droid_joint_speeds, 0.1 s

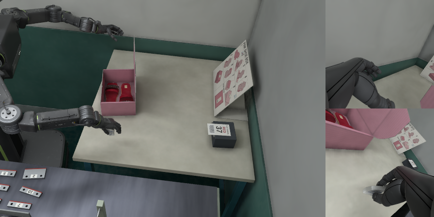R joints 64 66 -67 78 91 -51 -21, 586 -412 911, 1 -3 -100, 90 44 0, 17, tips 14 34 104, 18 48 105, 3 79 105, -10 79 102, -24 80 90. L joints 61 52 -63 107 14 -70 134, 654 247 1027, 73 -38 -57, -51 -86 -7, 63, tips 13 -1 105, 18 -77 106, 4 -77 105, -10 -79 102, -23 -79 90. Torso joints 707. Base. Camera 659 -1371 2045, 13 69 -71, 99 -13 6

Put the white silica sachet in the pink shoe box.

[-0.01, 0.00, 0.02, 0.00, -0.01, -0.01, 0.00, 0.97, 0.000, 0.000, 0.000, 0.000, 0.000, 0.000, 0.000, 0.000, 0.000, 0.000, 0.000, 0.000, 0.000, 0.000, 0.000, -0.02, 0.00, 0.02, 0.01, 0.00, -0.01, -0.01, 0.21, 0.000, 0.000, 0.000, 0.000, 0.000, 0.000, 0.000, 0.000, 0.000, 0.000, 0.000, 0.000, 0.000, 0.000, 0.000, -0.005, 0.000, 0.000, 0.00]
